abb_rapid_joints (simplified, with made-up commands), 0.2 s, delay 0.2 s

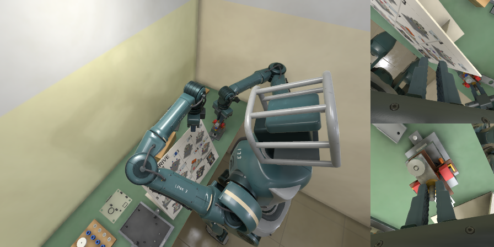R joints 101 59 -101 129 -87 85 -7, 346 -208 135, 1 0 -100, -97 23 -1, 11. L joints 120 25 -84 106 -59 99 -57, 343 50 331, 0 0 -100, 62 -79 0, 14. Torso joints 361. Base. Camera 66 405 958, 40 -44 -80, -75 -66 -1
T_ROB_R: MoveAbsJ [100.6,58.6,-100.8,129.5,-87.3,85.1,-6.5], v10, fine, tool0;
T_ROB_R: g_MoveTo 11.5;
T_ROB_L: MoveAbsJ [119.5,24.7,-84.4,105.7,-59.0,99.0,-57.0], v10, fine, tool0;
T_ROB_L: g_MoveTo 13.8;
Set_torso [361.4];
Set_base [0.0,0.0,0.0];

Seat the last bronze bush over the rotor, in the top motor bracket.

T_ROB_R: MoveAbsJ [102.6,58.5,-98.6,129.4,-83.8,87.5,-6.5], v100, fine, tool0;
T_ROB_R: g_MoveTo 11.4;
T_ROB_L: MoveAbsJ [119.7,24.8,-84.3,105.6,-58.8,99.2,-57.0], v10, fine, tool0;
Set_torso [360.5];
Set_base [0.0,0.1,0.0];
